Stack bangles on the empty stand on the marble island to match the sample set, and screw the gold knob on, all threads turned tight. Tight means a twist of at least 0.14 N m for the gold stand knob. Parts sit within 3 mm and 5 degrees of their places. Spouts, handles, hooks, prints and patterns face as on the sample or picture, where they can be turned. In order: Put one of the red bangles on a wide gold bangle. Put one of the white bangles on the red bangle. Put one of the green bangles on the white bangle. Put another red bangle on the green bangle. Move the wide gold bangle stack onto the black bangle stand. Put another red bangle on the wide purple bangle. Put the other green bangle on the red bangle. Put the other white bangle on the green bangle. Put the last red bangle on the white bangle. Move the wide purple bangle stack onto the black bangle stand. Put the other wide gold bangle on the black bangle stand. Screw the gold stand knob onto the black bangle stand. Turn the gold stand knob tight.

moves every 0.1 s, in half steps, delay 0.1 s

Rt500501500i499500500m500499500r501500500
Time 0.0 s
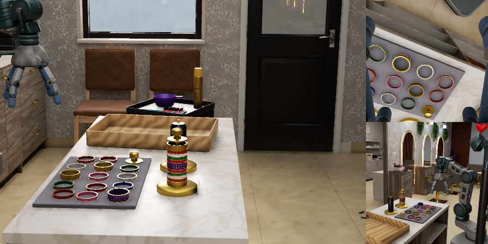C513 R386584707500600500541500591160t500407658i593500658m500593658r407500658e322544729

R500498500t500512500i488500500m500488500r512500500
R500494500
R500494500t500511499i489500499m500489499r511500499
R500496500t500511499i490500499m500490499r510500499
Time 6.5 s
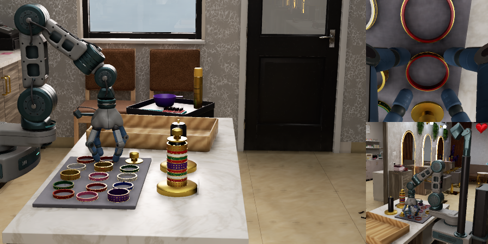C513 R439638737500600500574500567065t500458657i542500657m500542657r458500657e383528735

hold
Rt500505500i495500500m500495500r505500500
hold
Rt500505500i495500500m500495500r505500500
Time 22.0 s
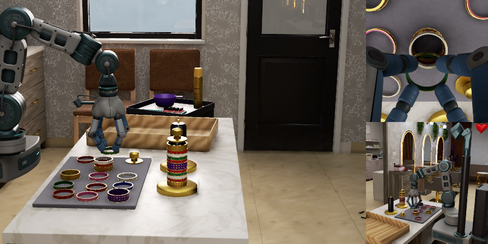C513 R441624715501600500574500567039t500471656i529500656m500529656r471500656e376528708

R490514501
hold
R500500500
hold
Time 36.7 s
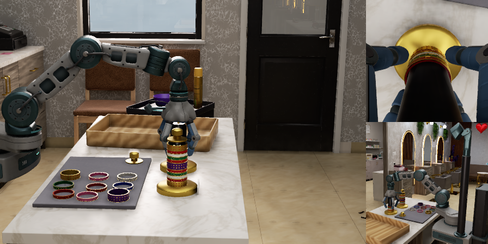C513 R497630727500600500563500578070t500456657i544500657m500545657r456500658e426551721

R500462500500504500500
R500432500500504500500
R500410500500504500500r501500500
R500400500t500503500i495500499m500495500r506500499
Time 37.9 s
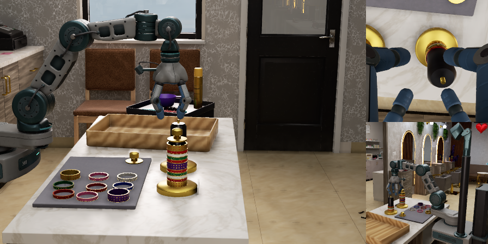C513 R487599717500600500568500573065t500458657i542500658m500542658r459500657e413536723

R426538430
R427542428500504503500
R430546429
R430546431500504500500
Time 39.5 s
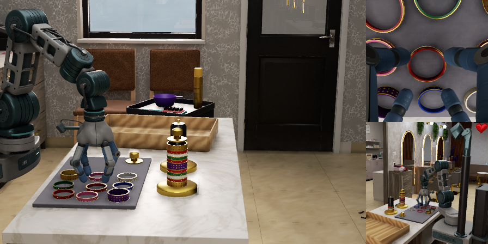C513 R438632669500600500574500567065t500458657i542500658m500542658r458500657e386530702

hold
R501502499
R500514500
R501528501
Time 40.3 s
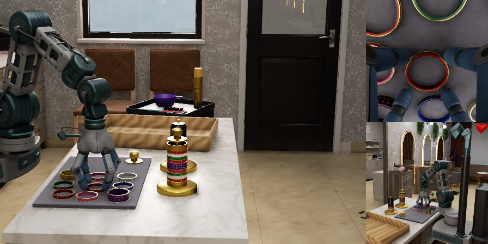C513 R439638669500600500574500567065t500458657i542500658m500542658r458500657e389531701

hold
R499500501t500504500i495500500m500494500r504500500
hold
Rt500504500i495500500m500494500r504500500
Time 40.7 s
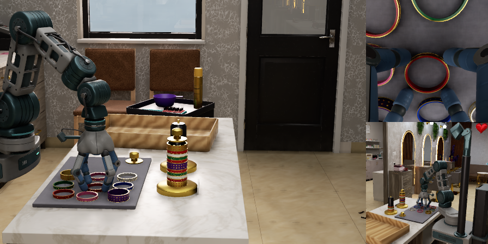C513 R438639669500600500574500567060t500460657i540500658m500540658r460500657e390531700

Rt500504500i495500500m500494500r504500500
Rt500501501i495500500m500499500r504500501
Rt500499500i500500499r501500500
Rt500504499i494500498m500492498r505500499
Rt500506498i492500497m500489497r507500497
Rm500491497
hold
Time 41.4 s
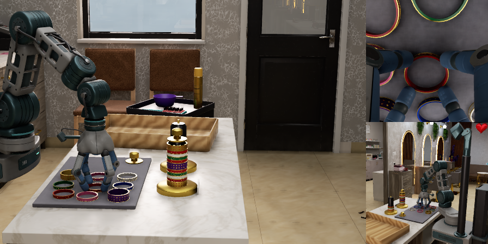C513 R438639669500600500574500567050t500464657i534500657m500534657r465500657e389531701

Rt500504499i495500499m500494498r505500499
Rt500503499i495500499m500494498r505500499
Rt500504499i494500499m500494499r505500499
R501504499t500504499i494500498m500493498r505500498
R501492499i493500498m500492498r506500498
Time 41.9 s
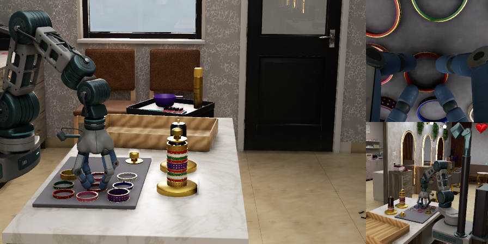C513 R438638669500600500574500567039t500470655i528500655m500528655r471500655e389531701

R504478493t500504499i492500497m500491497r508500498
R515464483t500505498i491500497m500490496r509500497
R526460470t500506498i490500497
R544470450
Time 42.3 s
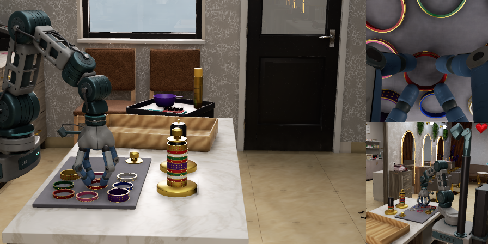C513 R440634667500600500574500567039t500469656i528500655m500527656r471500656e388531701

R557484438i490500496
R559494437
R550500445
R537504460
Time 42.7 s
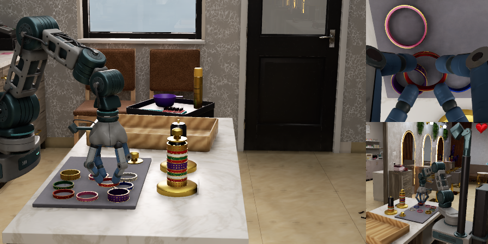C513 R452630654499600500574500567039t500469656i528500656m500527656r471500656e399537692

R523504475
R512502486
hold
hold
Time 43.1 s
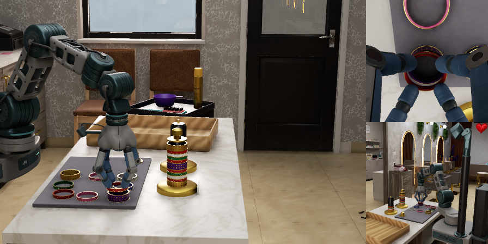C513 R456630649500600500574500567039t500469656i528500656m500527656r471500656e402540689

hold
R501506504
R504512507
R504514504
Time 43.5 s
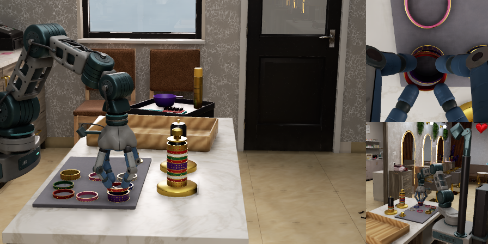C513 R456631649500600500574500567039t500469656i528500656m500527656r471500656e402540690

R501512501
R500508500t500502499i496500498m500496498r504500498
Rt500494501i506500501m500507501r495500501
Rt500489502i513500502m500514502r488500502
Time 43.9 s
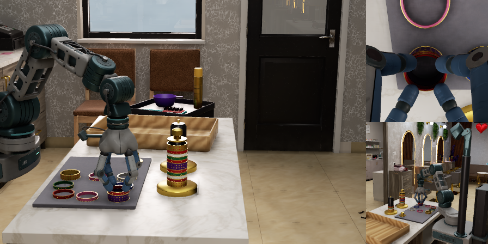C513 R457633650500600500574500567039t500469656i528500656m500527655r470500655e403540689

Rt500488502i515500502m500516502r487500502
Rt500491501i514500501r490500501
Rt500497500i505500500m500505500
Rt500501500i501500500r499500500
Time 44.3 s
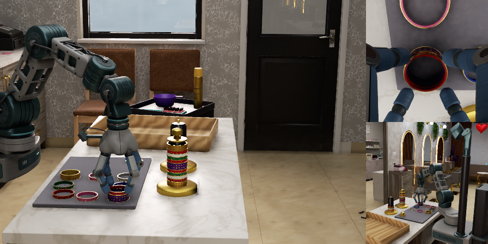C513 R457634650500600500574500567066t500457658i543500657m500542657r458500657e403540689

hold
Rt500501500i499500500
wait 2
R499488501500496500500
R494476503500492500500
R480474511500490500500
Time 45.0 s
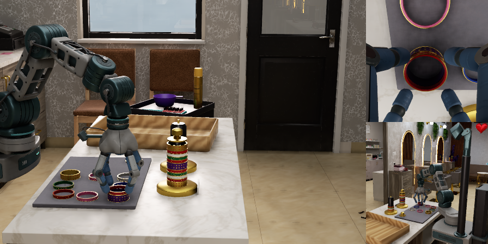C513 R456632650500600500573500569065t500458657i543500657m500542657r458500657e402539690

R460482521500492500500
R438490533500492500500
R422498543501490501500
R414504548501490501500
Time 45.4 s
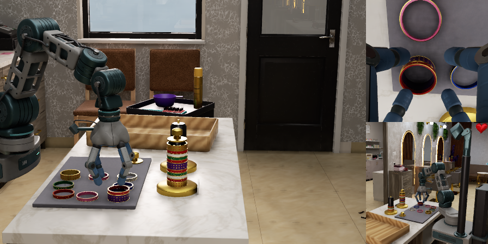C513 R447629656500600500568500573065t500458657i543500657m500542657r458500657e391533696

R411506548501490501500
R411508548500490500500
R412510547501490501500
R422510543501492501500
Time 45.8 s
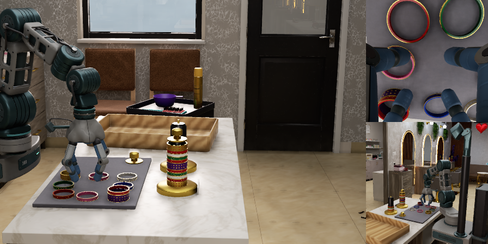C513 R430630664501600499563500578065t500458657i543500657m500542657r458500657e379529702

R434510538501492501500
R451508527
R467506517
R486502508
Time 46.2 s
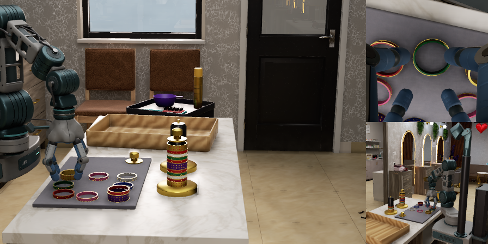C513 R416632672501600500559500581065t500458657i543500657m500542657r458500657e367527709

R494500503
R500500500
hold
R501502499
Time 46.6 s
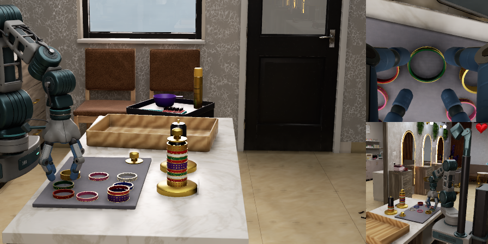C513 R414632673500600500559500581065t500458657i543500657m500542657r458500657e365527710

R500514500
R500528500
R500532500
R500528500
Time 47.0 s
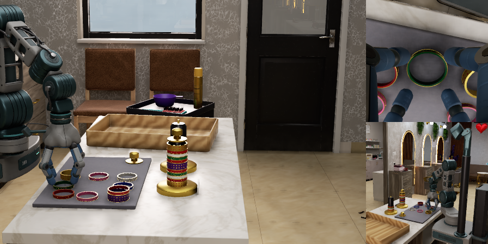C513 R414636673500600500559500581065t500458657i543500657m500542657r458500657e367527708

R499516501
hold
hold
Rt500505500i496500500m500496500r504500500
hold
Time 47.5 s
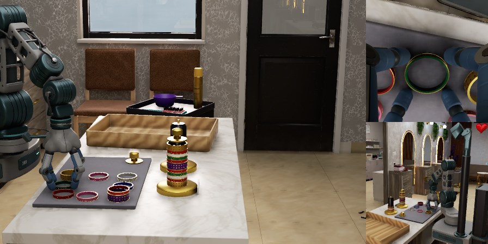C513 R414639673500600500559500581065t500458657i543500657m500542657r458500657e370528707

Rt500505500i496500500m500496500r504500500
Rt500505500i496500500m500496500r504500500
Rt500505500i496500500m500496500r504500500
Rt500500499i496500500m500501500r504500500
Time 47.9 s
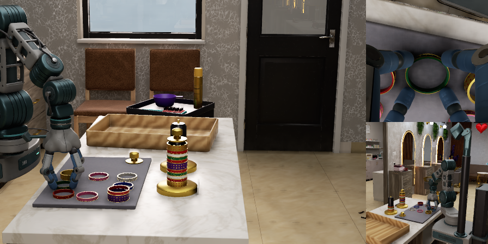C513 R414639674500600500559500581055t500464657i537500658m500539657r463500658e370527707

Rt500501500i499500500m500499500r501500500
Rt500505498i494500498m500493498r506500498
Rt500506499i492500498m500491498r508500498
hold
Rt500504499i494500498r506500498
Rt500504499i495500498m500494498r505500498
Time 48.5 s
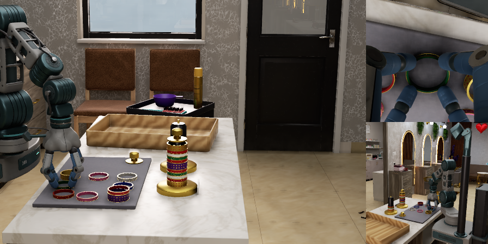C513 R414638674500600500559500581046t500469657i532500656m500533656r468500656e369527707

Rt500505499i495500499m500494499r505500499
Ri495500499m500495499r505500499
Rt500504499i494500499m500494499r506500499
Rt500504499i493500498m500492498r507500498
Ri492500497m500491497r508500497
Rt500505498i491500496m500490496r509500496
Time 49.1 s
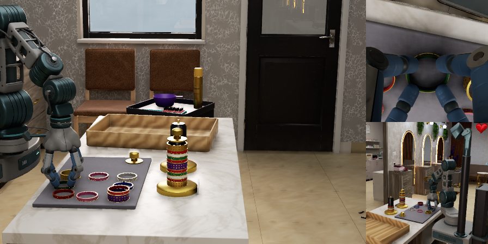C513 R414638673500600500559500581039t500472656i529500655m500530656r471500655e369527707

Rr510500496
hold
R501504499
R504490499
R513474493
R536462480
R560462465
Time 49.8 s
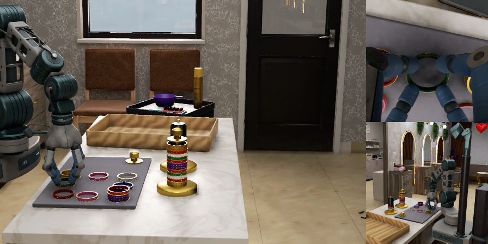C513 R417634672500600500559500581039t500472656i529500655m500530656r471500655e370528707

R582470453
R595480446
R601486444
R601492444
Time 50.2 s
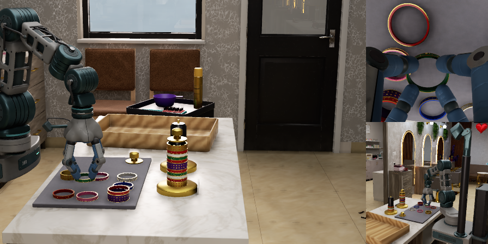C513 R436629661499600501559500581039t500472656i529500655m500530656r471500655e385530699

R595496446
R584498452
R563500465
R542500477
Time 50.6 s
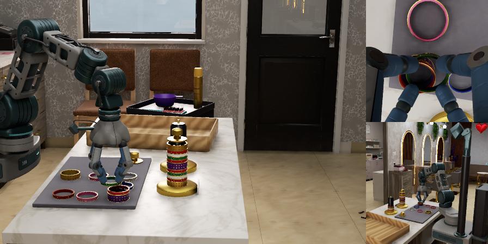C513 R452628652499600501559500581039t500472656i529500655m500530656r471500655e397536692

R522500488
hold
hold
hold
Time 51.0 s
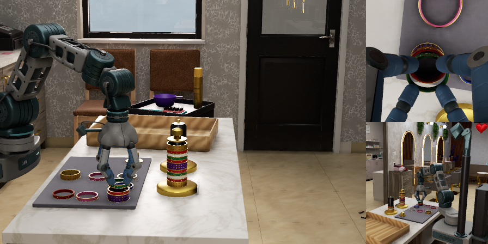C513 R456628649500600500559500581039t500472656i529500655m500530656r471500655e401539689

R499506501
R497512500
R497514500
R500512500i491500497r509500497
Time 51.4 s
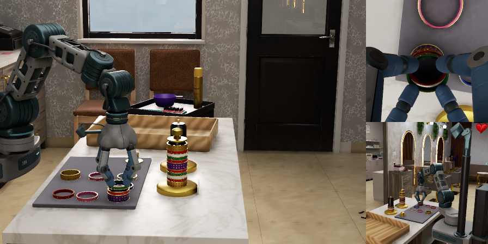C513 R456630649500600500559500581039t500472656i529500655m500530656r471500655e401539689

R500508500t500501499i496500498m500495498r504500498
Rt500492501i506500501m500505501r494500501
Rt500486502i512500502m500511502r488500502
Rt500486502i513500502m500513502r486500502
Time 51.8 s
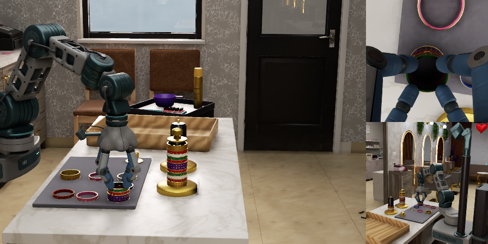C513 R456631649500600500559500581043t500469656i531500655m500531656r469500656e402540689

Rm500512502r489500502
Rt500497500m500505500r495500500
Rm500501500r499500500
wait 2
R500486503
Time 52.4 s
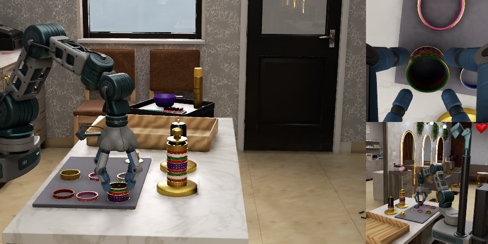C513 R456631649500600500559500581066t500457657i542500657m500543657r457500657e402540689

R500474508
R502476531
R504486557
R506498582
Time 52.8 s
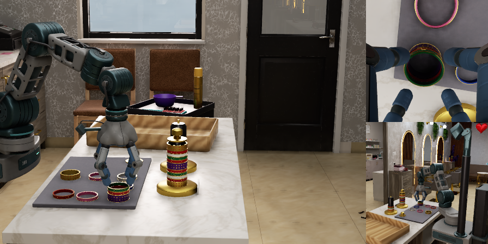C513 R456627652500600500559500581066t500457657i542500657m500542657r458500657e400538691

R504506601
R505512608
R505516608
R505518599
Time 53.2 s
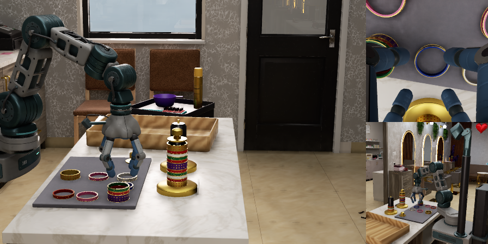C513 R457628672500600500559500581066t500457657i542500657m500542657r458500657e398534702

R503516588
R504512565
R502508542
R501504521
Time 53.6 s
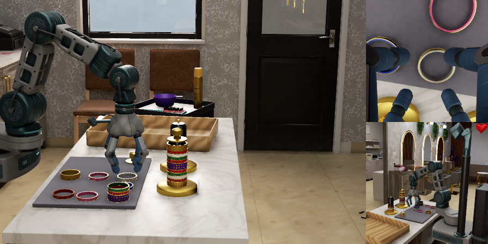C513 R458632690500600500559500581066t500457657i542500657m500542657r458500657e398532710

R500502506
hold
R501500499
hold
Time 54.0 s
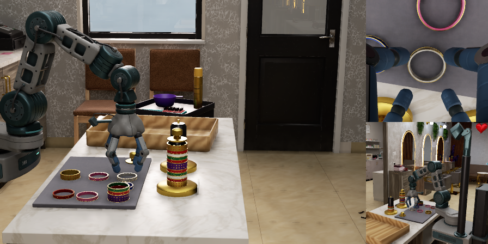C513 R458632693500600500559500581066t500457657i542500657m500542657r458500657e398532711

hold
R500514500
R500530500
R501534501
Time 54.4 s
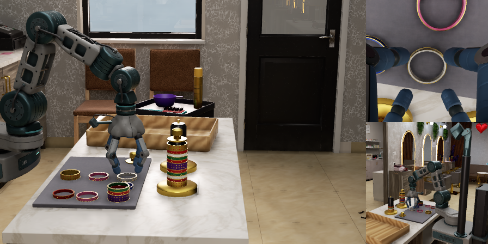C513 R458635693500600500559500581066t500457657i542500657m500542657r458500657e400532711

R500528500
R499516501
hold
hold
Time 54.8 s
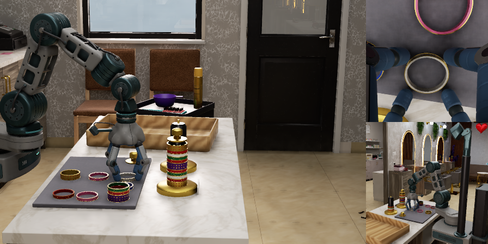C513 R458639693500600500559500581066t500457657i542500657m500542657r458500657e402533710

Rt500505500i496500500m500495500r505500500
hold
Rt500505500i496500500m500495500
Rt500505500i496500500m500495500r505500500
Rt500505500i496500500m500495500
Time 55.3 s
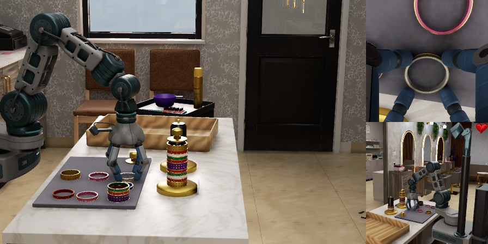C513 R458639693500600500559500581056t500463657i538500657m500538657r462500657e402533711

Rt500499500i496500500m500500499r501500500
Rt500502499i497500499m500495498r504500499
Rt500505498i493500498m500491497r508500497
Ri494500498
Rm500493499r507500498
Rt500504499i495500498
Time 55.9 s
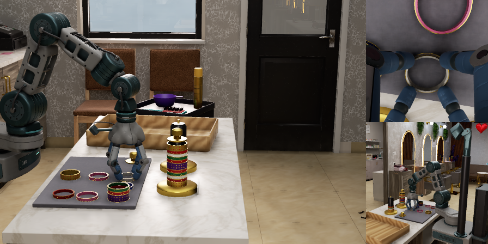C513 R458639693500600500559500581048t500466656i534500656m500533656r467500656e401533711

Rt500503499i495500499m500495499r504500499
Rt500504499i494500499m500495499r505500499
R499502499t500504500i495500499m500494499r505500499
R499490496t500504499i494500498m500493498r507500498
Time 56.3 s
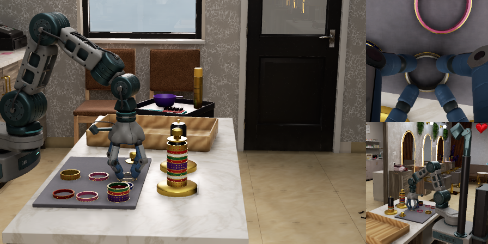C513 R458638693500600500559500581039t500470655i529500655m500529655r471500655e401533711

R500476489t500504499i493500498m500492497r508500498
R500462467t500505498i492500497m500491496r509500497
R498458442i491500497m500490496r510500496
R495464416
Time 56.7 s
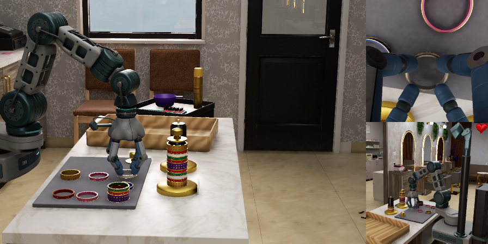C513 R458634690500600500559500581039t500471656i529500655m500528656r471500656e399532710

R495472401
R495480392
R495486392
R495492401
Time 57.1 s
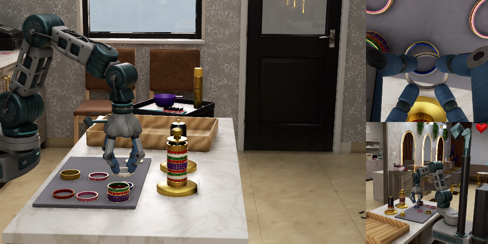C513 R457627667500600500559500581039t500471656i529500656m500528656r471500656e399535698

R494494415
R496496438
R500498459
R501500480
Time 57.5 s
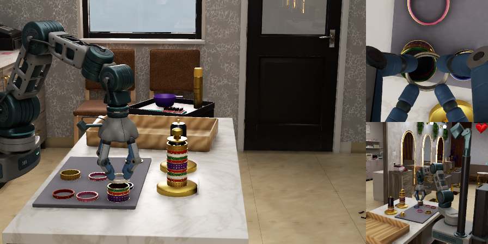C513 R456626651500600501559500581039t500471656i529500656m500528656r471500656e401539691

hold
hold
hold
R501506501
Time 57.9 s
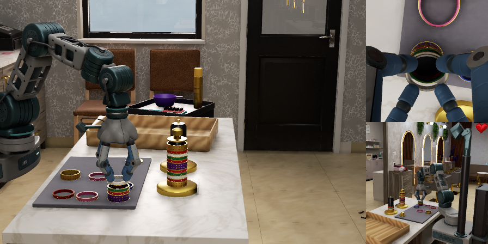C513 R456626650500600500559500581039t500471656i529500656m500528656r471500656e401539690

R501512501
R501514501
R500512500m500491496r509500496
Rt500501499i496500498m500496498r504500498
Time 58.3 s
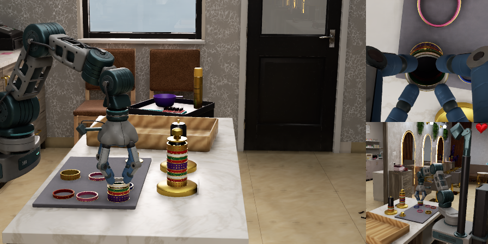C513 R456628650500600500559500581039t500471656i529500656m500528656r471500656e401539690

R500502500t500493501i506500501m500506501r494500501
R500502500t500488502i512500502m500513502r487500502
Rt500487502i513500502m500515502r486500502
Ri510500501r489500501
